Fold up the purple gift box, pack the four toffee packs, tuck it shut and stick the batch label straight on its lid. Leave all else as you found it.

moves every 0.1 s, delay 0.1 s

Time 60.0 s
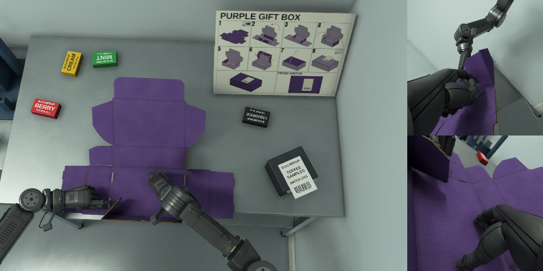C570 R468825320500600500439500579068t512499605i518580606m503580605r489581602l477581589e538784252 L425829309557582506418557492000t528434579i523406601m505467553r492468549l481469546e353795241

hold
Rt501507501 L504502496
hold
Rt501506501m500499501 Li501501500
Ri500498501
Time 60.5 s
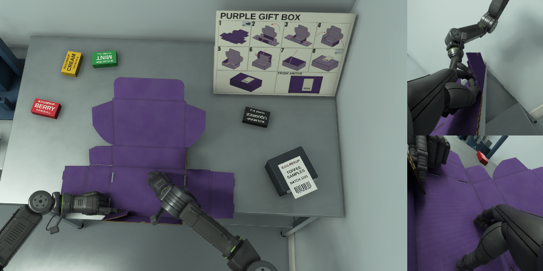C570 R468825320500600500439500579068t511499605i518579606m503580605r489581602l477581589e538784252 L428830306558582503418558496000t528434579i524407602m505467553r492468549l481469546e353796241

Rt501505500i500498500 L499499502
L491495511500496500500i501501501
Rt501508501i500497500m500498501 L481490518499492501500
Rt501508501 L471487517499486503500
Rt501506501m500499501 L464487510499481505500
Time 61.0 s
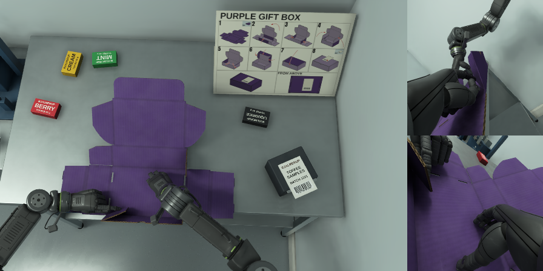C570 R468825320500600501439499579068t511499605i518579606m503580605r489581602l477581589e538784252 L425829309557582506418557492000t528434579i525408602m505467553r492468549l481469546e352795241

Rt501504500i500499500m500500501 L461488501499478507500
Rt501503500 L459491497498477509500i499500500
Rt501502500i499500500 L458496505497477508500e473478477
Ri500501500 L458501518497477507500e483481486
L460503531496476507500
